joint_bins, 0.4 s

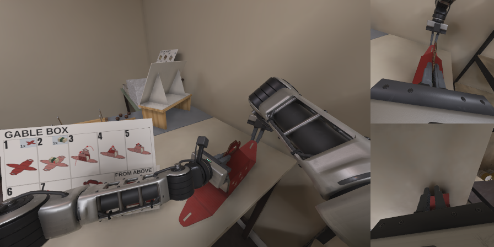R joints 103 21 121 48 -123 -84 10, 458 -545 81, -6 16 -99, -95 -33 1, 13. L joints 68 -2 -92 96 8 -31 -118, 369 -284 138, 32 -92 -24, -95 -33 0, 5. Torso joints 447. Base. Head -22 29. Camera 123 -33 448, 81 -33 -48, -38 -93 0

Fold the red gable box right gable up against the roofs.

160 103 124 172 120 98 121 29 127 128 128 128 128 128 128 0 129 128 128 128 128 128
